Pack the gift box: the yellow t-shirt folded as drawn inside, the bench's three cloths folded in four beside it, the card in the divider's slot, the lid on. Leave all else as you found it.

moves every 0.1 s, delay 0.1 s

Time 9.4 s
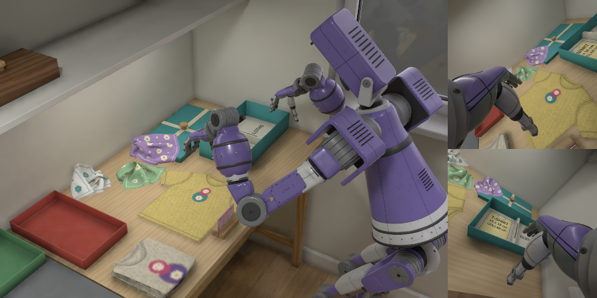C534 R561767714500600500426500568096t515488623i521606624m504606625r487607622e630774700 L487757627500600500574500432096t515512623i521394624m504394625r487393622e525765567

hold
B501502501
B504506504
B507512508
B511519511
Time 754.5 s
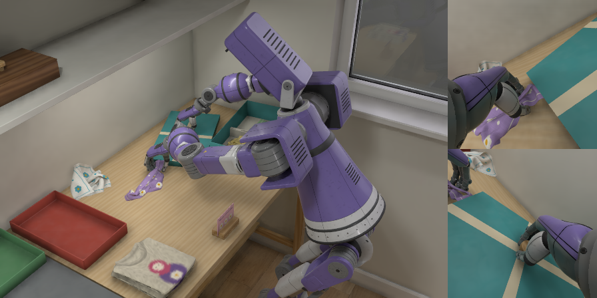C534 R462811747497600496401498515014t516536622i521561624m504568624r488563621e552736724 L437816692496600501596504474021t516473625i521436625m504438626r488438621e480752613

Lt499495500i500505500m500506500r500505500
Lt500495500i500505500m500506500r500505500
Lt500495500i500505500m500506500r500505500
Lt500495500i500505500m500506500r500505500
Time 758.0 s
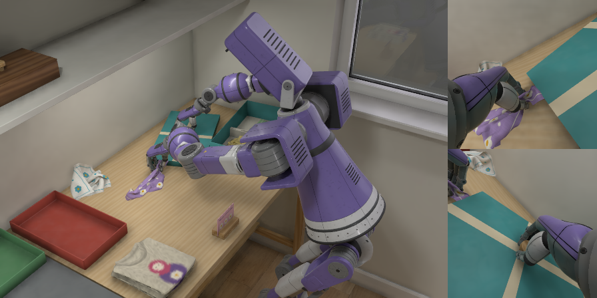C534 R462811747497600496401498516014t516536622i522561624m504568624r487562621e552736724 L437816692496600501596504474000t515464625i522448626m502451627r488453622e480752613

R500504499 L499501498
R500506499 L499501497
R500507499 L499500496
R500509499 L499500496
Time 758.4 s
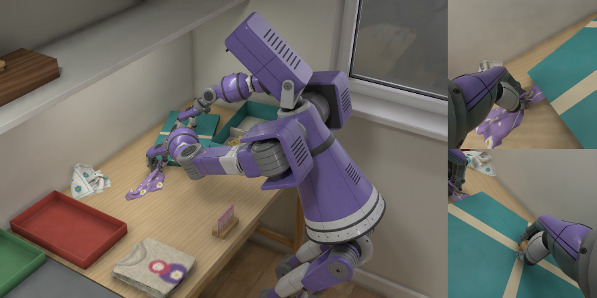C534 R462811747497600496401497516014t516536622i522561624m504568624r487562621e552736724 L437816691496600501596504474000t515464625i522448626m502451627r488453622e479752612

R501510499 L498500496
R501512499t502525489i499487495m500491498 L498500496
R501513500 L498500496
R501514499 L498501496
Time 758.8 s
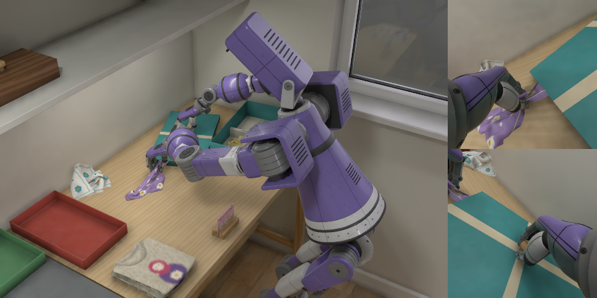C534 R462811747497600496401497516014t516536622i522561624m504568624r487562621e552736723 L437815689496600501596504474000t515464625i522448626m502451626r488453622e478753610

R501515499 L497502496
hold
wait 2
L497503497
L497502496
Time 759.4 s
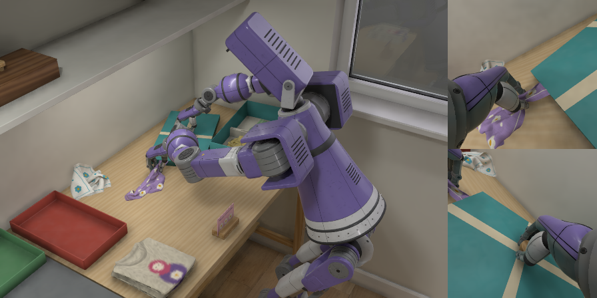C534 R462811747497600496401497515014t516536622i522561624m504568624r488562621e551737723 L437815689496600502596504473000t515463625i522447626m502451626r488453622e477753608

L497503495
L496503493
L496503492499499499500
L496504491
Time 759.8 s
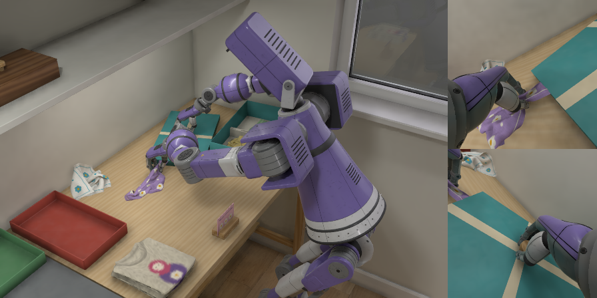C534 R462811747497600496401497515014t516536622i522561624m504568624r488562621e551737723 L437815688496600502596504473000t516463625i522447626m502451626r488453622e477753607

L496504492
hold
L496503494
hold
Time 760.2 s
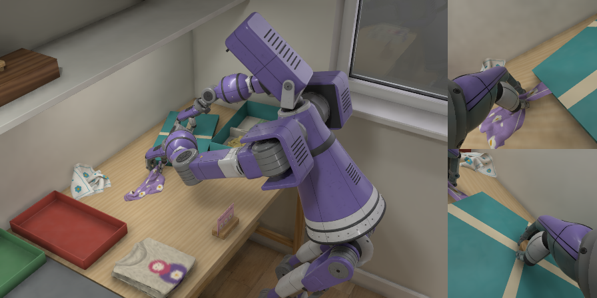C534 R461811747497600496401497515014t517536622i522561624m504568624r488562621e551737723 L437815687497600502596503474000t517463625i522446627m502451626r488453622e476753606

hold
hold
L496504494
L496505492
L495506490
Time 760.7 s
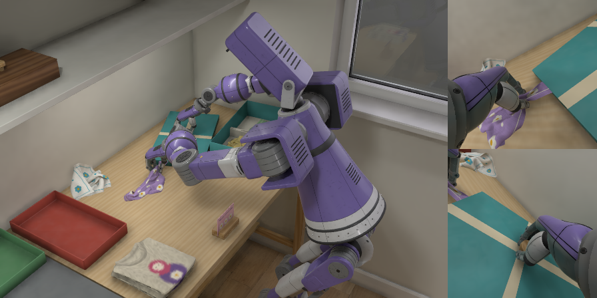C534 R461811747497600496401497515014t517536622i522561624m504568624r488562621e551737723 L437814686497600502596503473000t517463625i522446627m502451626r488453622e476753605

L495506489e494499491
L495506488t500466483e494499490
L494506488
L494506489
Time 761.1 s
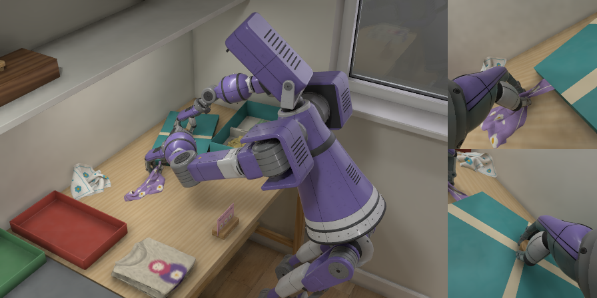C534 R461811747497600496401497515014t517536622i522561624m504568624r488562621e551737723 L437815684497600502596504473000t524459624i522444627m502453625r488453622e474753603

L494506490
hold
hold
hold
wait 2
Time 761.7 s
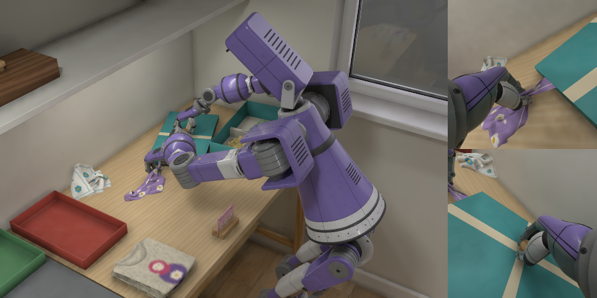C534 R461811746496600496401497515014t517536622i522561624m504569624r488562621e551737723 L436816683497600503596503473000t527458624i522444627m503455625r488453622e474754602

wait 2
L497504493
L499503494
L502503495
L504503496
L505503496t493471485
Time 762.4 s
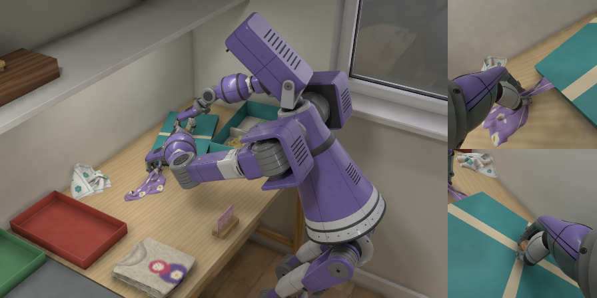C534 R461811746496600496401497515014t517536622i522561624m504568624r488562621e551737723 L438815683497600502596504473000t527457624i522444627m503455624r488453622e474754602

L507503496
L508504497m502507496
L508504497
L509504497
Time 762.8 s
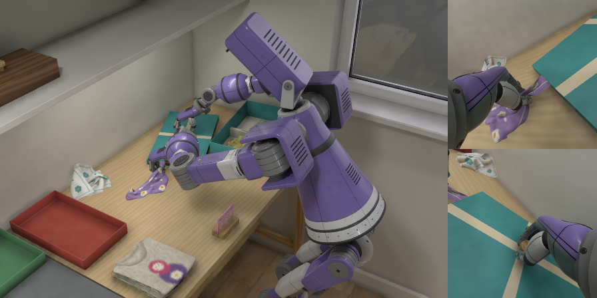C534 R461811746496600496401497515014t517536622i522561624m504568624r488562621e551737723 L441815683497600502596504474000t527457623i522444627m503456624r488453622e474754601

L509504497
L509504497
L510504498
L510504500
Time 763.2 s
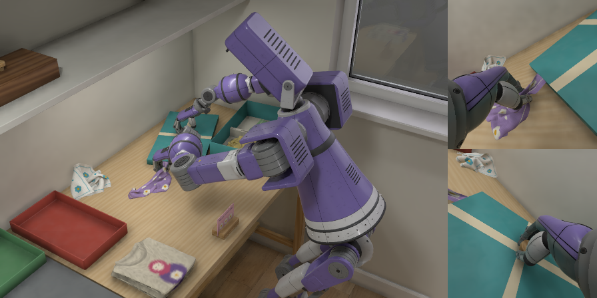C534 R461811746497600496401497515014t517536622i522561624m504568624r488562621e551737723 L445815684497600502596504474000t529454622i522442627m505456624r488453622e474755601

L510504501
L510504501
L510504502
L510504503
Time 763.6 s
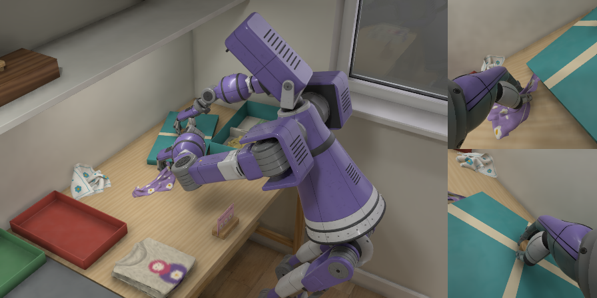C534 R461811746497600496401497515014t517536622i522561624m504568624r488562621e551737723 L448815685496600502597504474000t530453622i522441628m505457623r488453622e475756602

L509504503
L508503502
L506503502
hold
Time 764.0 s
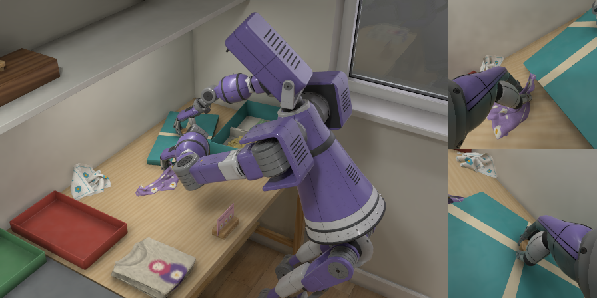C534 R461811746497600496401497515014t517536622i522561624m504568624r488562621e551737723 L451815686497600502597504474000t530453622i522442628m505458623r488453622e476757604

hold
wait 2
L502503499
L503503498
L504503496
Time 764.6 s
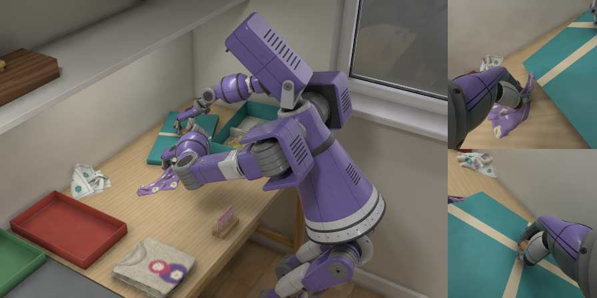C534 R461811746497600496401497515014t517536622i522561624m504568624r488562621e551737723 L452815686497600502597504474000t530453622i522442628m505458623r488453622e477757604

L505503494e497500494
L506503494e496500494
L506503494e497501494
L506504493
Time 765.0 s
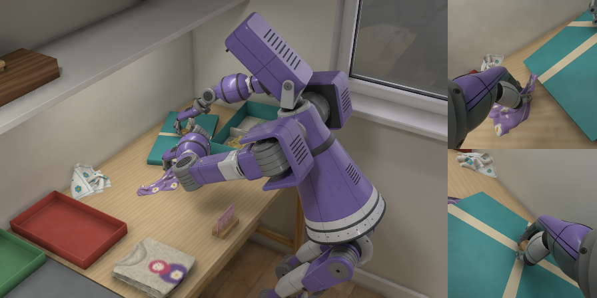C534 R461811746497600496401497515014t517536622i522561624m504568624r488562621e551737723 L453815685496600502597504474000t530453622i522442628m505458623r488453622e476757602

L506503493
L505504494
L504504495
hold
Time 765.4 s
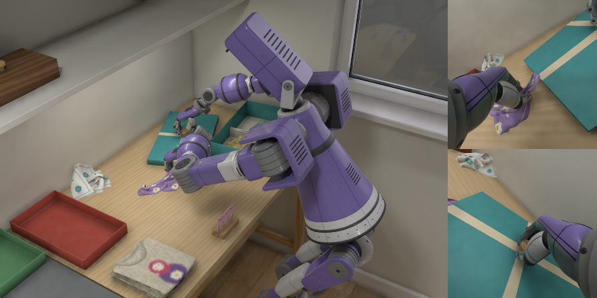C534 R461811746497600496401497515014t517536622i522561624m504568624r488562621e551737723 L455815683496600502597504474000t530451621i522441628m505458623r488453622e475757600

Li497528488
hold
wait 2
R503514503 L499504499
R503513502 L495504502499499500500
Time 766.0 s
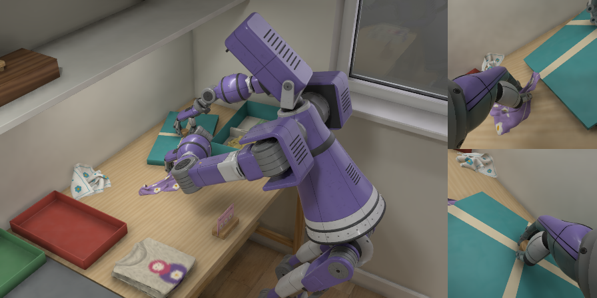C534 R461811746497600496401497515014t517536622i522561624m504568624r488562621e551737723 L456815683497600502597504474000t531450621i522441628m505458623r488453622e475757600

R503511502 L492504506499498500500
R503509502 L489503510500498500500
R503507502e499499500 L486502512500498500500t489479488
R503505502 L486501513500498500500
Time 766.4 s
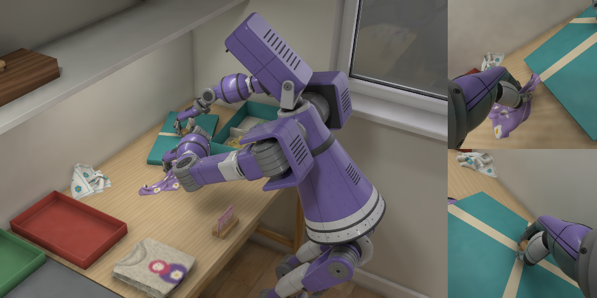C534 R461811746497600496401497515014t517536622i522561624m504569624r488562621e551737723 L452816684497600501597503476000t531450621i522442628m505458623r488453622e476757603

L490501510500498500500
R503504502 L494501507
L497501503500499500500
R502504501
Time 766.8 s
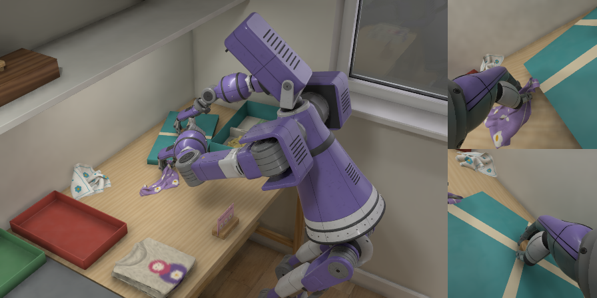C534 R461811747497600496401497515014t517536622i522561624m504569624r488562621e551735724 L448816688497600501598503479000t531451621i522442627m505459622r488453622e478756608

hold
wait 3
L500502500
hold
hold
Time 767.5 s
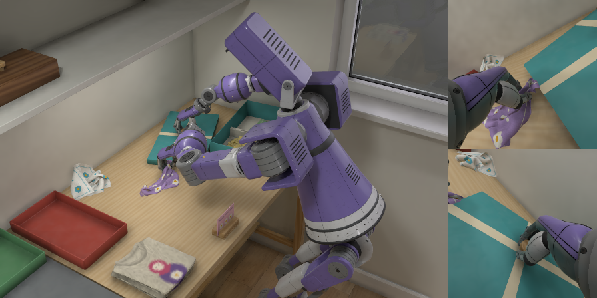C534 R461811747497600496401497515014t517536622i522561624m504569624r488562621e551735724 L448816689497600501598503479000t531451621i522442627m505459622r488453622e479756608

hold
Lt490483491i498523490m500501499r499498500
Lt486500499i499506497m499488502r499489501
Lt485522503i501490498m499469505r499479502
Lt486529504i502484500m499467505r500480500
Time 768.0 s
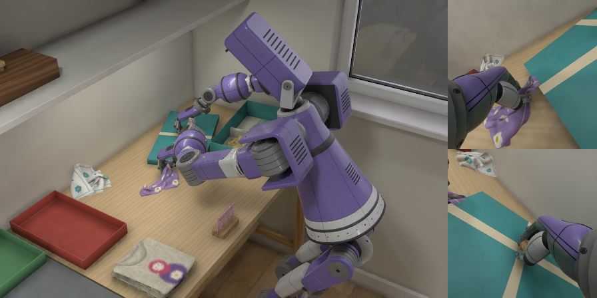C534 R461811747497600496401497515014t517536622i522561624m504569624r488562621e551735724 L448816689497600501598503479000t528453621i519442627m504452623r487447622e479756608

Lt489529502i501483498m500478500r501488499
Lt496514500i500490499r501492498
Lt499504500i500497499m500498498r500494499
Lm500501500
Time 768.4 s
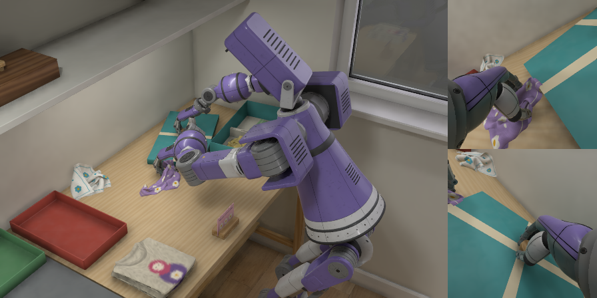C534 R461811747497600496401497515014t517536622i522561624m504569624r488562621e551735724 L448816689497600501598503479042t514482624i521425625m504424625r488429622e479756608

hold
Lt501499500
hold
Lt501499500
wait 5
Lt501499501
hold
hold
hold
hold
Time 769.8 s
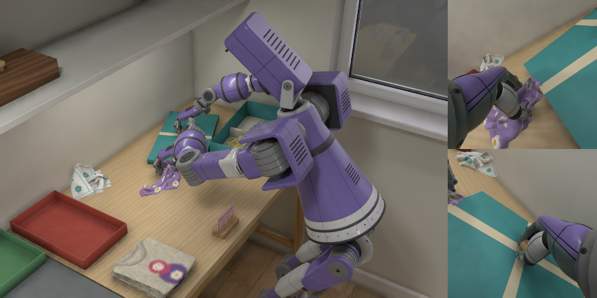C534 R461811747497600496401497515014t517536622i522561624m504569624r488562621e551735724 L448816689497600501598503479040t515480625i521426625m504426625r487425621e479756608

Lt500493499i500504500m500505500r500505500
hold
Li500504501m500505500r500505500
Lt500496500i500504500m500505500r500505500
Lt500497500i500505500m500505500r500505500
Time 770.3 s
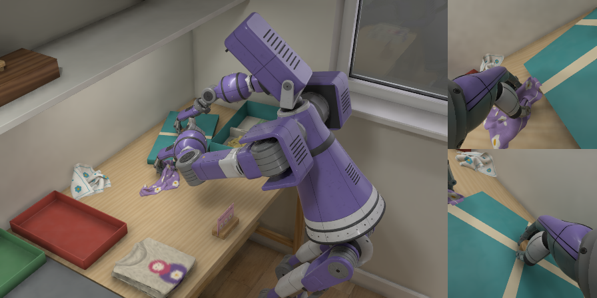C534 R461811747497600496401497515014t517536622i522561624m504569624r488562621e551735724 L448816688497600501598503479030t515474624i521429625m504430625r487430621e479756608

Lt500497500i500506500m500505500r500505500
Lt500496500m500505500r500505500
Lt500496500i500505500m500505500r500505500
Lt500496500i500506500m500505500r500505500
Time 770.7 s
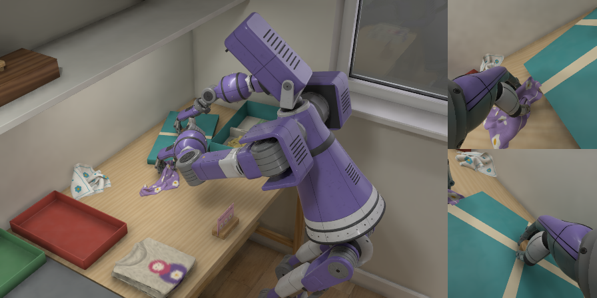C534 R461811747497600496401497515014t517536622i522561624m504569624r488562621e551735724 L448816689497600501598503479019t515471624i521436626m504438626r487437621e479756608

Lt500496500i500506500m500505500r500505500
Lt500495500i500506500m500506500r500505500
Lt500495500i500506500m500506500r500505500
Lt500495500i500506500m500506500r500505500
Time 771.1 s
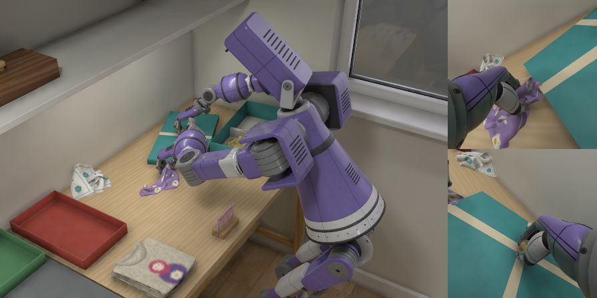C534 R461811747497600496401497515014t517536622i522561624m504569624r488562621e551735724 L448816689497600501598503479007t515466625i521443626m504444626r487444622e479756608

Lt500495500i500507500m500506500r500505500
Lt500494500i500507499m500506500r500505500
Lt500494499i500507498m500505499r500505500
Lt500493499
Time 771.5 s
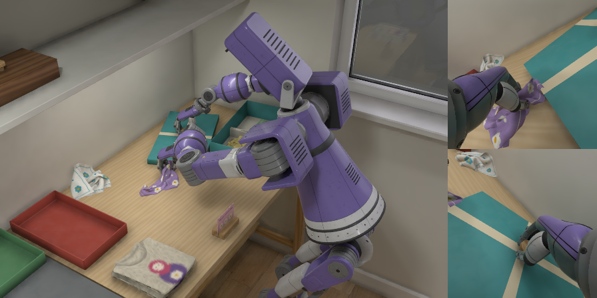C534 R461811747497600496401497515014t517536622i522561624m504569624r488562621e551735724 L448816689497600501598503479000t515463625i521448626m504450627r487450622e479756608

Lt501484495i499510496m501505497
Lt503473489i498517493m501509495
Lt504464481i497522489m501512493
Lt504465482r500501500
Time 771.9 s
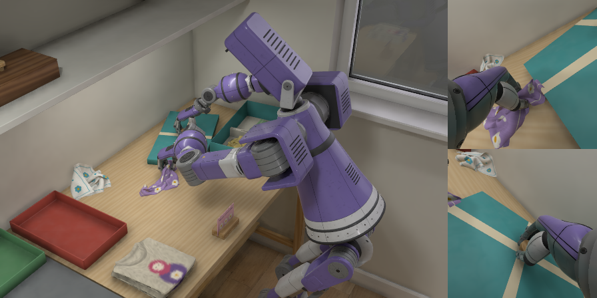C534 R461811747497600496401497515014t517536622i522561624m504569624r488562621e551735724 L448816689497600501598503479000t514461625i520448626m504451626r487452622e479756608

hold
hold
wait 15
R502496500 L500494500
R501486499 L500485500
